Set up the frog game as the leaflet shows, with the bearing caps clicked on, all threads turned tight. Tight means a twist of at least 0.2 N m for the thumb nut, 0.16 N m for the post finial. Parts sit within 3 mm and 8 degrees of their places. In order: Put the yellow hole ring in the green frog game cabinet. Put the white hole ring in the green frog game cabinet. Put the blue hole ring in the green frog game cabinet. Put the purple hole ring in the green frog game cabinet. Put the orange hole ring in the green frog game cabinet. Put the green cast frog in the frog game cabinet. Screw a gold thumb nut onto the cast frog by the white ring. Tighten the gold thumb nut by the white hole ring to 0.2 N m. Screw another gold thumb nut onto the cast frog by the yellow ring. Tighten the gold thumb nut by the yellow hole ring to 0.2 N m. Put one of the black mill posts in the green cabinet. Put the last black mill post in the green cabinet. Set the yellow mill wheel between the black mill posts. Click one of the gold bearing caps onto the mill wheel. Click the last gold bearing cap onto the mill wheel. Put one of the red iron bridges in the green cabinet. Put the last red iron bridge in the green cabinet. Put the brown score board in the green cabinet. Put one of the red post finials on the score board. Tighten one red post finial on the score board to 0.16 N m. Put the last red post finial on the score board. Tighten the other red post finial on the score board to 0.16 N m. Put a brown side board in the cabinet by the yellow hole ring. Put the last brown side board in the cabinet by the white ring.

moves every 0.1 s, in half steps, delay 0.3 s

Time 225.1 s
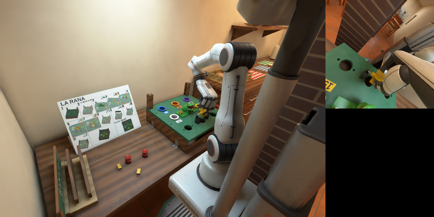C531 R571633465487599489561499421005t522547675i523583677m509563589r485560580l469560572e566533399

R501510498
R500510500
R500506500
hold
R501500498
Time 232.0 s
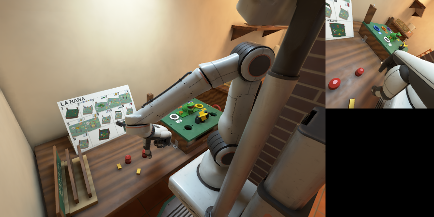C531 R496653401504600500549498587037t522526676i522607678m509562605r486557593l470556584e566531376

R457522464498468506500
R462524467499472504500
R472526477499478504500
R483526486497486503500
R493518496498494501500
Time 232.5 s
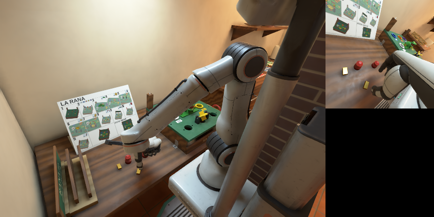C531 R483659390502600501519499598037t522526676i522607678m509562605r486557593l470556584e560531374

R498510501
hold
hold
hold
hold
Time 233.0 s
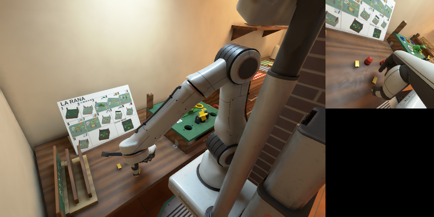C531 R479665386501600501507499600037t522526676i522607678m509562605r486557593l470556584e555532372

hold
R501498502
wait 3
Rt500505501i500495500
R502500501
Rt500505500i500495500
R501500502
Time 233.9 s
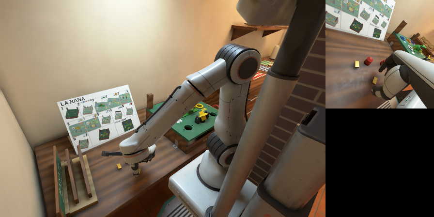C531 R479665386501600500508500600037t522526676i522607678m509562605r486557593l470556584e555532373

Rt500510498i500490498m500500498r500500498l500500498
Rt500502500i500497500m500500501r500500501l500499500
Rt501509498i501490498m500500498r500500498l500500498
Rt499496501i499503501m500500502r500500501l500500501
R502502501r500500501
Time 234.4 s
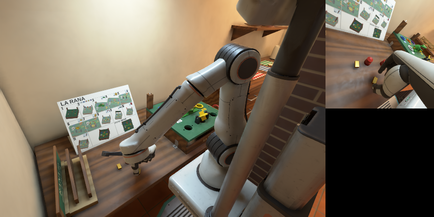C531 R479665386501600500508500600021t522537676i522597677m509562604r486557592l470556583e555532373

R502506501t499495501
R502514501
R502520501
R502522501
R502518501
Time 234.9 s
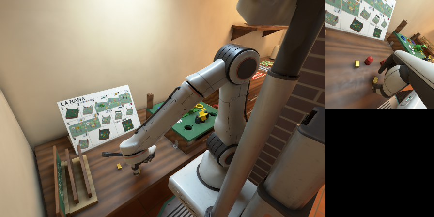C531 R479667386501600500507500600026t521533676i521600678m509562606r486557594l469556584e554532372

R502512501
R502506501
hold
hold
Rt500503500i500497500
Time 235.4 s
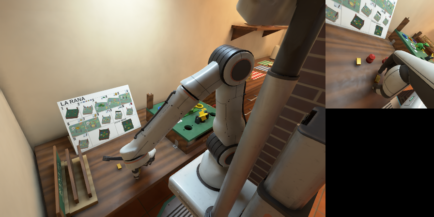C531 R479672386501600501508499600026t521533676i521600678m509562606r486557594l469556584e550533371

Rt500505500i500494500
hold
Rt500504500i500494500
Rt500503500i500494500
Rt500503500i500494500
Rt500503500i500494499
Rt500504500i500494500
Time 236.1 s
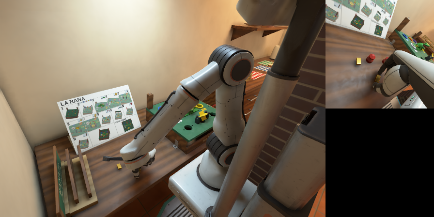C531 R479672386501600500508499600018t521538676i522594678m509562606r486557594l469556584e550533371

Ri500495499m500500499
Rt501511497i502487496m500500496r500501497l501500497
Rt502520494i504480493m500499495r500500496l501501496
Rt502523493i504479492m500500495r500500496
Rt502524493i503479493m500500495r500500496l501501496
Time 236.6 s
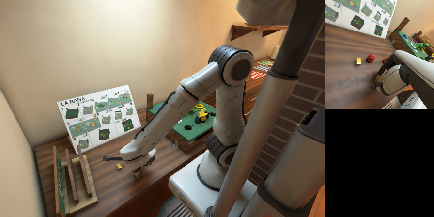C531 R479672386501600500508499600013t521541677i522589679m509562606r486557594l469556584e550533371

Rm500500495r500500496
Rm500500496r500500496l501501497
Rm500500496r500501496l500501497
Ri504478493m500500496r500501496l500501497
hold
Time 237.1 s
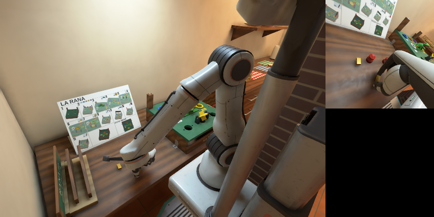C531 R479672386501600500508499600011t521542676i522587678m509562598r486557588l470557579e550533371

R501496502m500500496r499501496l500501497
R500490506
R501476517499498502500m500501497r499502498
R498462533499496502500
R498452556500496500500m500502499r500502499
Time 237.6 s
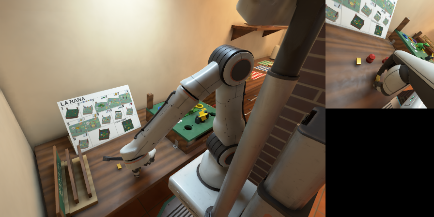C531 R479671386501600500508499600011t521542676i523587678m509562592r486558582l470558574e550533371

R497450577500494500500
R500456590502492501500
R501462599504490501500
R503468601504490501500
R506470602502490501500
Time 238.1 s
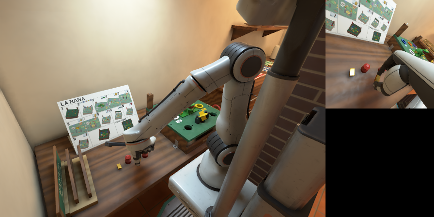C531 R478661398500600499504501600012t521542676i523587678m509564589r486560580l469559573e561531375

R510472604504490501500
R515470603504490501500
R520470600504488501500
R524468599503488503500t504523493l500501499
R533466598503488503500
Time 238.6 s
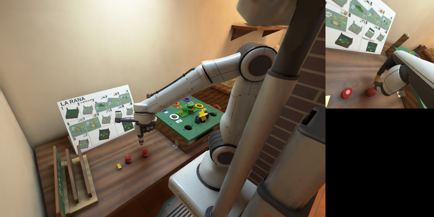C531 R479653425500600499494501600012t521542676i523587678m509564589r486560580l469559573e570530376

R538464593504488501500
R546464589504488501500
R553462587504486501500
R562462578504486501500
R569462569504486501500
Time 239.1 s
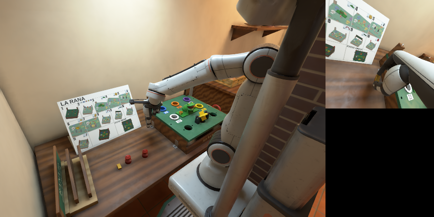C531 R487644452499600498481502598012t522542676i523587678m509564589r486561580l469560572e575531373

R572464558504486501500
R571466547502488501500
R576466540502488501500
R580468533502488499500
R584470526502488499500
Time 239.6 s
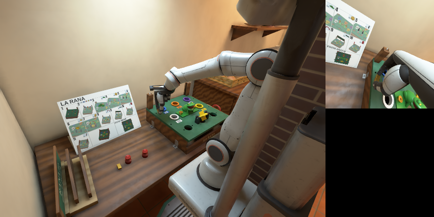C531 R503635472498600498467501595012t523542676i523587678m509564589r486561580l469560572e577531366

R590468519500486500500
R595470512500486500500
R601470506501486498500
R605478499499488498500
R605488492499488498500
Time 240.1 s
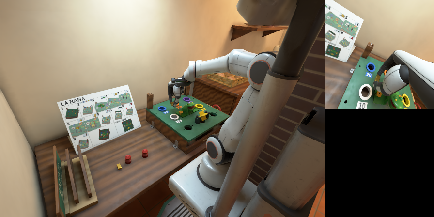C531 R526626480496600498456500590012t523542676i523587678m509564589r486561580l469560572e574532359

R602496487499488498500
R606504482497488497500
R603514479497488497500
R594524479497490497500
R582532477497492497500
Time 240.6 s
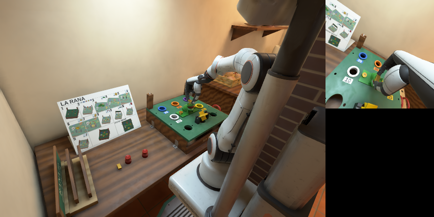C531 R553621479495600500446498584012t523542676i523587678m509564589r486561580l469560572e567533355

R558536482496494499500
R535534490
R514524494497498497500
R503512497
hold
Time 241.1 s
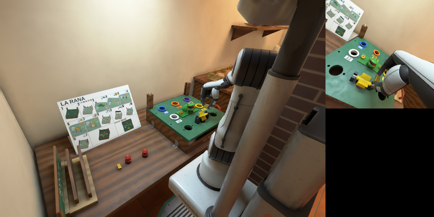C531 R577626474495600500439497579012t523542676i523587678m509564589r486561580l469560572e563532362

R498502499
hold
hold
hold
hold
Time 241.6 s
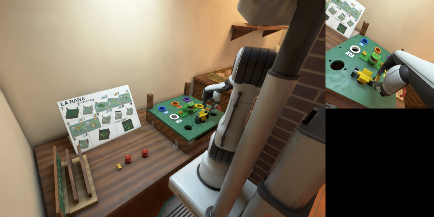C531 R579630473496600498439499579012t523542676i523587678m509564589r486561580l469560572e563532364

R499500498
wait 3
Rt502522494
hold
hold
R500500500
R500502500501502498500
R500506500
R500508500
R500508500
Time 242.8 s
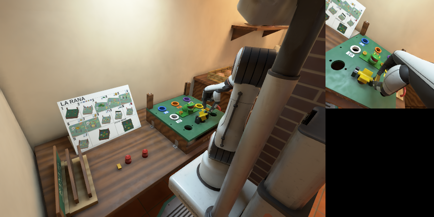C531 R578630473496600498439499579012t522542676i523587678m509564589r486561580l469560572e563532364

R500508500
hold
R500502500
hold
hold
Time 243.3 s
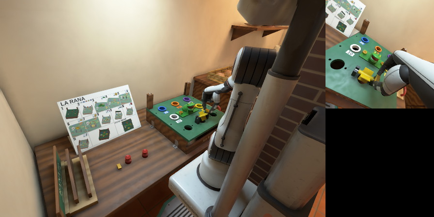C531 R578632473497600498439500579012t522542676i523587678m509564589r486561580l469560572e563532364

R501500498
hold
R500500500t503526492i504473490l501499501
R500504500t504539485i506461482
R500510500t505541484i507459481
R500512500t505542483i507458480
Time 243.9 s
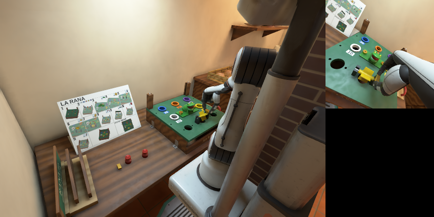C531 R579633473497600498439499579012t522542676i523587678m509564589r486561580l469560572e563532364

R500516500
R500520500
R498524499t503542484
R499526498
R501526498
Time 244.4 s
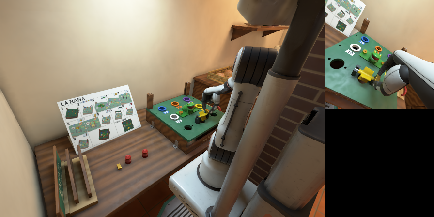C531 R579633473497600499439499580011t523543676i522586678m509564589r486561580l469559573e564531365

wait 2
R501520498
R501514498
R501508498
R501502498
R500496500
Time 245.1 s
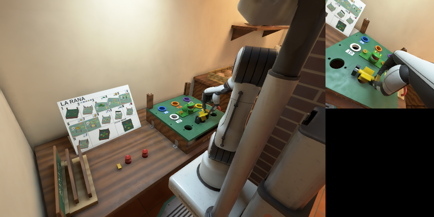C531 R579634473497600499439499580011t523542676i522586678m509564589r486561580l469559573e564531365

R500492500
R500490500
R500490500
hold
R500496500
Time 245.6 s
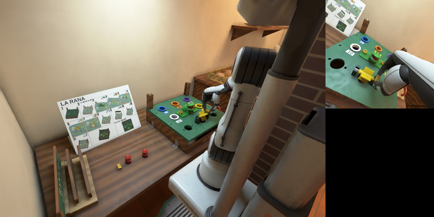C531 R579633473497600498439499579012t522542676i522586678m509564589r486561580l469559573e564532365

hold
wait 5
R500500500
R500504500
R501506498
R501504498
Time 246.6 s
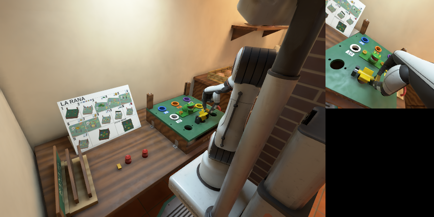C531 R579632473497600498439499579012t522542676i522586678m509564589r486561580l469559573e563532364

R500502500t505543483i508459481l500500499
hold
hold
Rt504540485i507461483
Rt502520494i503480493
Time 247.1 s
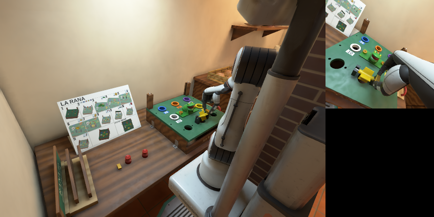C531 R579633473497600498439499579012t522542676i522586678m509564589r486561580l469559573e564531365

R498496499t500499500i499500500
Ri499501500
R501496498t500499500i500501500
R501494498t500499500i500501500
R500490500t500498499i500502499
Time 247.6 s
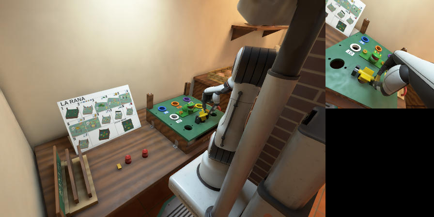C531 R579633473497600498439499579013t522541677i522587678m509564589r486561580l469559572e564531365

R493478502t500492499i500510499m500501504r500497504l500500504
R484468504t499492500i499512500m500498509r500497509l501498505
R462460507t499495500i499509500m500499506l501497509
R438460512i500503500m499498509l501498504
R416470516501502498500t500501500m499499507r500500503l500500502
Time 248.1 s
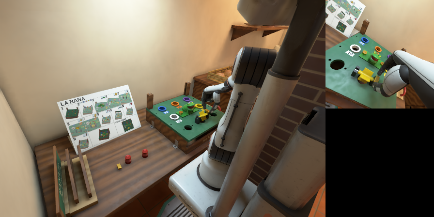C531 R578631473497600498439499579020t522537676i522592678m509564590r486560580l469559573e563532363

R400480518m500499507r500500503l501500502
R393490515502500499500r500500503
R392498513m500501503r500500503l500500502
R393504509504502501500r500500503l500500503
R389506508504502501500
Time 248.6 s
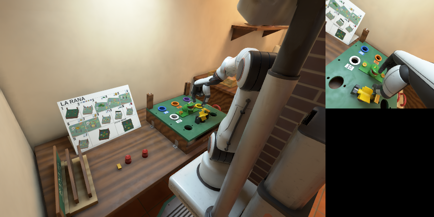C531 R560622477499600498440501580027t522532676i522601678m509561603r486557590l469557580e565533357

R388506503504502501500
R390506498l501499501
R391508494504500501500
R393508488504500501500
R391510481504502501500
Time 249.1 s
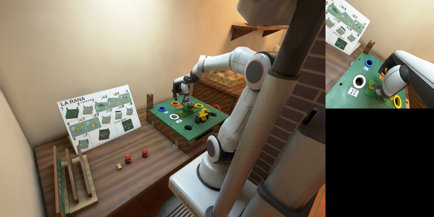C531 R527623480502600499441502581028t522533676i522601678m509562606r486557594l469556584e574532360

R394512476502502501500
R399518469502502501500
R403528462502502499500
R406536452
R411538448502500501500
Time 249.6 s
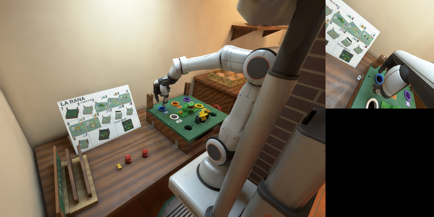C531 R498626476504600501443501582028t522533676i522601678m509562606r486557594l470555585e574531370

R418540439502500501500
R427540432502502499500
R435540424
R441540419502500501500
R449538415500502500500
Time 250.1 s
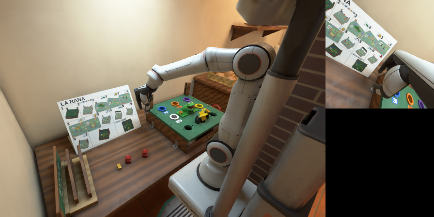C531 R475634464506600503444501583028t522533676i522601678m509562606r486557594l470555585e569530377

R457538409501502498500
R466536406
R474536402498500499500
R479534399498502499500
R482534400499502498500
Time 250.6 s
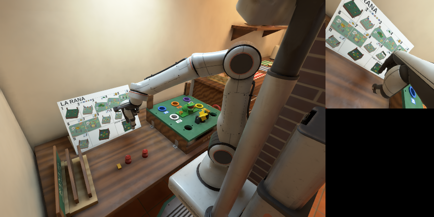C531 R459645441509599506445500584028t522533676i522601678m509562606r486557594l470555585e561531380

R489532398499502498500
R495530400
R499532401499500498500
R502534411
R502534434
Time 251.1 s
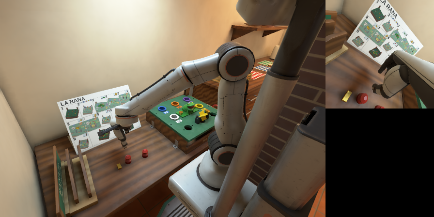C531 R453655414510599508447499585028t522533676i522601678m509562606r486557594l470555585e554532378

R503532461
R503522482
R502512494
R502504501498502499500
hold
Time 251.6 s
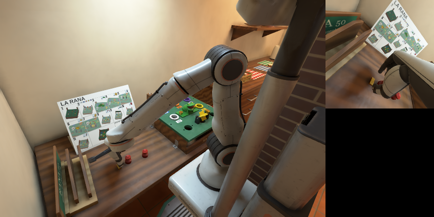C531 R453664393511599509447499585028t522533676i522601678m509562606r486557594l470555585e545534373

hold
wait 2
R501498502
R503496503
hold
hold
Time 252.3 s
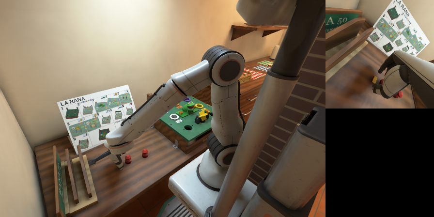C531 R453665392512599507447500585028t522533676i522601678m509562606r486557594l470555585e545534373

hold
R502504501
R502508501
R502518501
R502524501
R502524501
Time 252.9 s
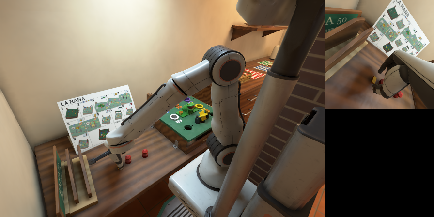C531 R453666392512599507447500585028t522533676i522601678m509562606r486557594l470555585e545534373

R500516500500498500500
R500510500
R502504501
hold
hold
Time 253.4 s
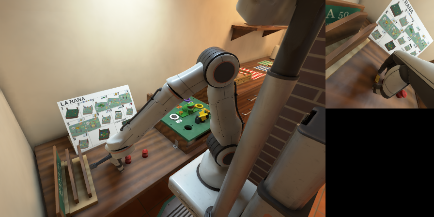C531 R453672392512599508447500585028t522533676i522601678m509562606r486557594l470555585e541535372

hold
Rt500504500i500496500
hold
hold
Rt499503500i499496500
Ri499496500
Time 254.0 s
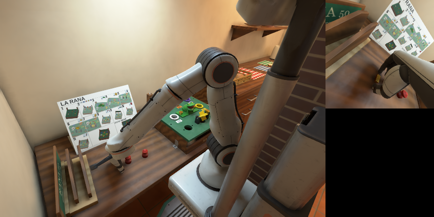C531 R453672392512599508447500585027t522533676i522600678m509562606r486557594l470555585e541535372

Rt500503500i500496500
Rt500503500i500495500
Rt500503500i500495500
Rt500503500i500495500
Rt500503500i500495500
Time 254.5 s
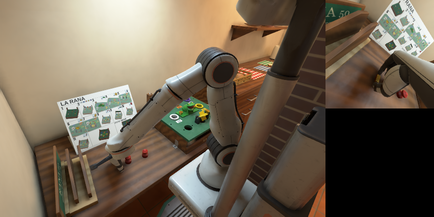C531 R453672392512599508447500585019t521538676i521595678m509562606r486557594l470555585e541535372

Rt500499500i500499500
Rt501507498i501492497m500500498r500500498l500501498
Rt501516496i502484495m500499495r500500496l501500496
Rt502522494i503479493r500500496l501501496
Ri503481494m500500495r500500496l501501496
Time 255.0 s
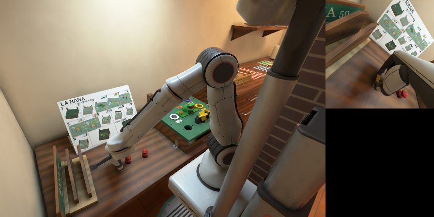C531 R453672392512599508447500585014t521541677i522590679m509562606r486557594l470555585e541535372

Rt502522494i503480494m500500495r500500496l501501496
Rr500500496
Rm500500496r500501496l500501497
Rm500500496r499501496l500501497
R502496501
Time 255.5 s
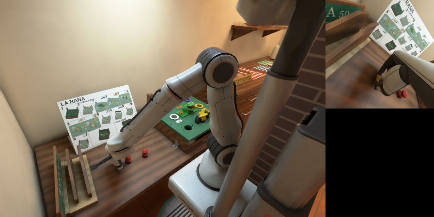C531 R453672392512599508447500585011t521542676i522588678m509562599r486557588l470557579e541535372

R502492501m500500496r499501496l500501497
R503480503500502500500m500500496
R506460506500506500500
R516444509500512500500m500501497r500502498l500501499
R527440515500520500500
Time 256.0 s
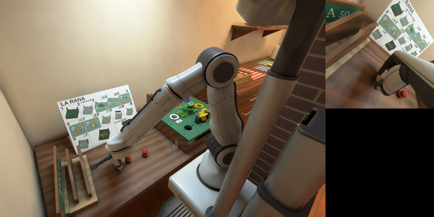C531 R453671392512599508447500585011t521543676i522588678m509562593r486558582l470558574e542535373

R535450521500526500500
R540466527500532500500
R543478530501534498500
R545484531501536498500
R548488529501536498500
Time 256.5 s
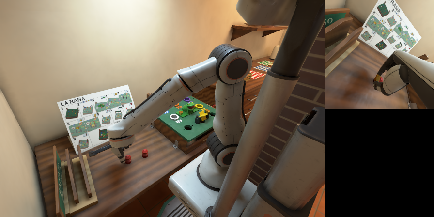C531 R459657396512599505462500593012t521543676i522588678m509563589r486560580l469560573e552532374

R548488529501536498500
R545486531500536500500
R547486531501536498500
R549488532501536498500
R546486529501534498500
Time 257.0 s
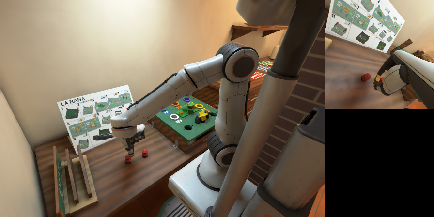C531 R470653403513599501492500600012t521543676i522588678m509563589r486560580l469560573e556532375

R546486529501536498500
R547486531501536498500
R547486531501536498500
R548486529501536498500
R548486529502536499500
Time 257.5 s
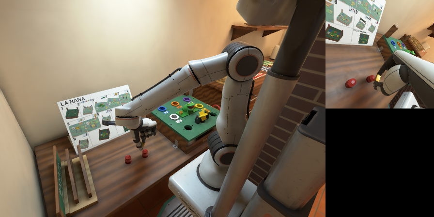C531 R482650410512599497526500597012t521543676i522588678m509563589r486560580l469560573e559531377

R547486531502536499500
R547486531501536498500
R548488529501536498500
R548488529501536498500
R548486529501536498500
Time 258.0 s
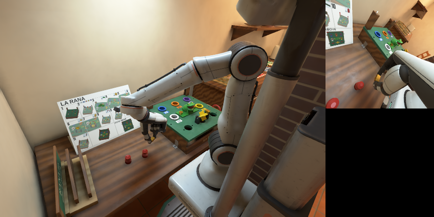C531 R495646418509599493556500583012t521543676i522588678m509563589r486560580l469560573e563531377

R546486529502534499500
R548486529502536499500
R548486529501536498500
R547486531501536498500
R548486529501536498500
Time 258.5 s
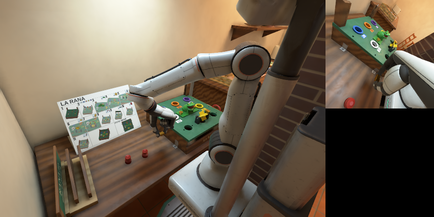C531 R507642425506599490581501559012t521543676i522588678m509563589r486560580l469560573e566531378

R546486529501534498500
R546486529502534499500
R546486529502536499500
R548486529501536498500
R548488527501534498500
